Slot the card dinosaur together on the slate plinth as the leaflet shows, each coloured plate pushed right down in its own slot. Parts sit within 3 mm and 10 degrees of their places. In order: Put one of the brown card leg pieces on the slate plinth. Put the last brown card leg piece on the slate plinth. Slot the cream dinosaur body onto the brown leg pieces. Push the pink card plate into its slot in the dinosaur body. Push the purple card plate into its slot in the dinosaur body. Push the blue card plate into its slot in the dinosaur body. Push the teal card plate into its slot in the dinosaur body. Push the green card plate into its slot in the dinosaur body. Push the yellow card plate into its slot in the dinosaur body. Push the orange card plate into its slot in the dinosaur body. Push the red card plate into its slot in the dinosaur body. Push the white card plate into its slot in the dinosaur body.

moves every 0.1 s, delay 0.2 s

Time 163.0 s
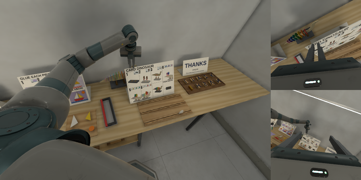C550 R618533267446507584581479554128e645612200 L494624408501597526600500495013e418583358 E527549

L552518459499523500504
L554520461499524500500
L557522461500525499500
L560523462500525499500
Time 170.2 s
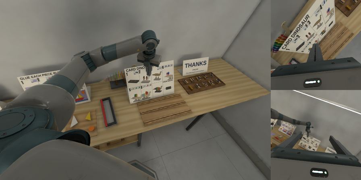C550 R618533267446507584581479554128e644611200 L520622390510597523592500461002e434581362 E527549

L449474543500478501500
L450476547500480501500
L452481553500480500500
L455486558501480500500
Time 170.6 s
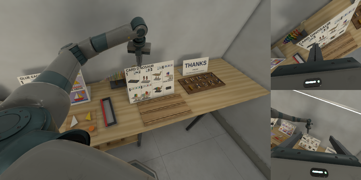C550 R618533267446507584581479554128e645611200 L504612403504597524599500486002e424571363 E527549

L458493561501478500500
L462500562501478500500
L467512557501478500500
L472525551501480501500
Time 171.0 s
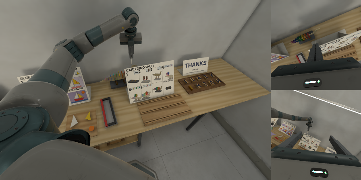C550 R618533267446507584581479554128e645611200 L490608421498597523600500509002e421567362 E527549

L479542538502486501500
L485557526
L492568513
L496571505
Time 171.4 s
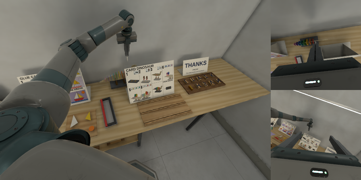C550 R618533267446507584581479554128e645611200 L481617437493597522596500529002e425567363 E527549

L498566501
L500555500
L500540499
L500526499
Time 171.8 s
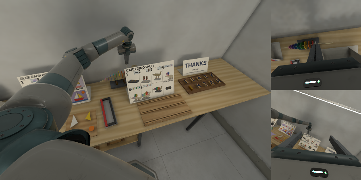C550 R617533267446507584581479554128e645611200 L480639439492597523595500531002e426576362 E527549

L500514498
hold
hold
L499500499
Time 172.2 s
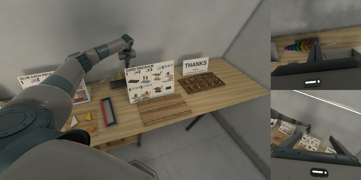C550 R617533267446507584581479554128e645611200 L480648439493597523595500530002e427581361 E527549

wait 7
L499500499
L500502499
L500506499
L500509499
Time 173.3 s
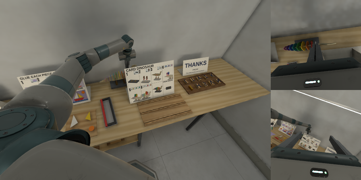C550 R617533267446507584581479554128e645611200 L480648439493597523595500530002e427582360 E527549

L499512499
L499513499
L499515499
L499515499
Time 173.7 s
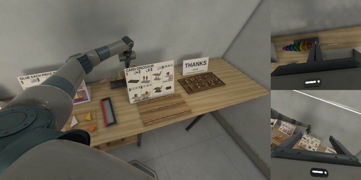C550 R617533267446507584581479554128e645611200 L480651439493597523595500530002e428583360 E527549

L499515499
L499514499
L499512499
L500510499
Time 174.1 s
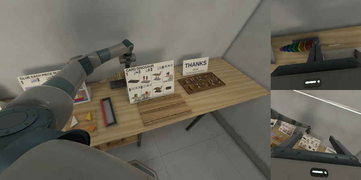C550 R617533267446507584581479554128e645611200 L480656439493597523595500530002e428585360 E527549

hold
hold
hold
hold
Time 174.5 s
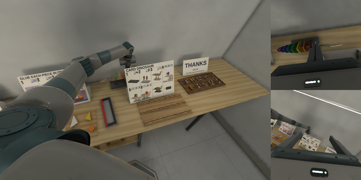C550 R617533267446507584581479554128e645611200 L480660439493597523595500530002e429587359 E527549

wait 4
L499500499500500499515
L499500499500500499508
hold
L499499499500500500500
L499493499
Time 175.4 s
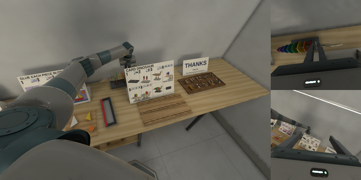C550 R618533267446507584581479554128e645611200 L480660439493597523595499530010e429587359 E527549

L499482499
L500467499
L500453498
L500444495500500500505
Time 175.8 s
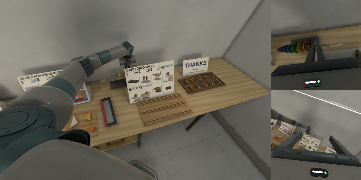C550 R617533267446507584581479554128e645611200 L480659439493597523595500530010e428586359 E527549

L501439492
L503439486499500500511
L505440481
L505444477499500500510
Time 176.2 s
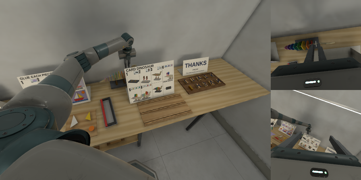C550 R617533267446507584581479554128e645611200 L480643438493597524595499530015e426580361 E527549

L506450474
L505459477500500500504
L504470481
L502480488
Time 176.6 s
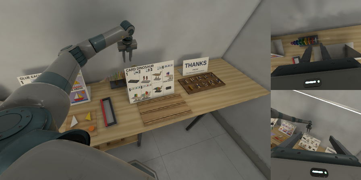C550 R617533267446507584581479554128e645611200 L482624432493597523595499530036e423572362 E527549

L501489493
hold
hold
hold
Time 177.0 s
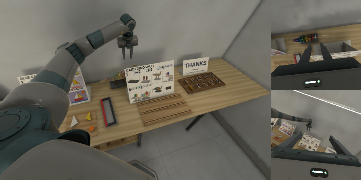C550 R618533267446507584581479554128e645611200 L484616428493597524595499530040e421570362 E527549

hold
hold
hold
hold
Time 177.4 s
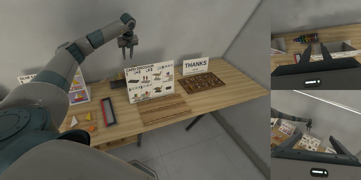C550 R618533267446507584581479554128e645611200 L484616427493597523595500530040e421570362 E527549

hold
hold
hold
hold
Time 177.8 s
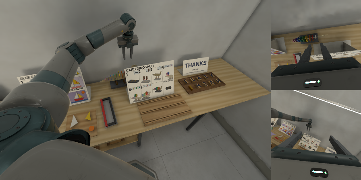C550 R618533267446507584581479554128e645611200 L484616427493597523595500530040e421570362 E527549

done
